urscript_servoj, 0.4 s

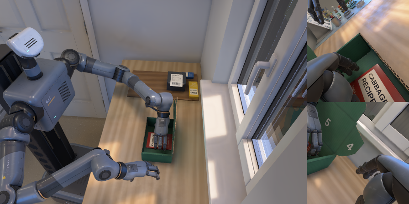R joints 28 70 -24 117 61 -52 20, 622 -235 958, 22 11 -97, 86 45 25, 94, tips 17 -8 123, 29 101 125, 6 102 124, -18 102 121. L joints 55 32 -41 81 81 -74 -36, 630 25 859, -1 0 -100, -15 99 0, 96, tips 17 13 122, 29 -104 124, 6 -106 124, -18 -109 120. Torso joints 580. Base. Camera 766 -642 1896, -16 65 -74, 97 24 0
servoj([0.4939, 1.2158, -0.4196, 2.0457, 1.0724, -0.9025, 0.3422]) # right
rq_move(7) # right
set_thumb([0.017, -0.008, 0.123]) # right
set_index([0.029, 0.101, 0.125]) # right
set_middle([0.006, 0.102, 0.124]) # right
set_ring([-0.018, 0.102, 0.121]) # right
servoj([0.9604, 0.5500, -0.7123, 1.4164, 1.4052, -1.2938, -0.6331]) # left
rq_move(0) # left
set_thumb([0.017, 0.013, 0.122]) # left
set_index([0.029, -0.104, 0.124]) # left
set_middle([0.006, -0.106, 0.124]) # left
set_ring([-0.018, -0.109, 0.120]) # left
set_torso([0.580])
set_base([0.000, 0.000, 0.0000])

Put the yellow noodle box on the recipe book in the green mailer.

servoj([0.4970, 1.2140, -0.4219, 2.0460, 1.0696, -0.9051, 0.3445]) # right
set_thumb([0.017, -0.009, 0.124]) # right
servoj([0.9655, 0.7022, -0.5821, 1.6172, 1.4619, -1.4147, -0.4615]) # left
rq_move(38) # left
set_thumb([0.017, 0.002, 0.124]) # left
set_index([0.028, -0.094, 0.125]) # left
set_middle([0.006, -0.095, 0.124]) # left
set_ring([-0.017, -0.096, 0.121]) # left
set_base([0.000, 0.000, -0.0002])
